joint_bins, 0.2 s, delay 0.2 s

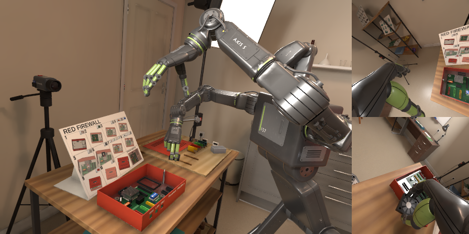R joints 92 61 -106 107 107 -44 -34, 445 -194 132, 0 0 -100, 34 94 0, 44, tips 15 17 124, 24 77 125, 6 76 125, -10 43 56, -22 42 51. L joints 111 23 -69 72 71 -98 45, 578 120 478, 0 0 -100, -100 0 0, 96, tips 15 12 123, 21 -106 124, 4 -106 125, -13 -107 122, -28 -104 102. Torso joints 442. Base. Camera 708 723 568, -25 -93 -25, -97 23 11

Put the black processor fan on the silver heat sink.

130 97 124 95 128 135 148 77 128 128 128 128 128 128 128 128 128 128 128 128 128 128 128 128 128 128 128 128 128 128 255 128 128 128 128 128 128 128 128 128 128 128 128 128 128 128 128 128 128 128
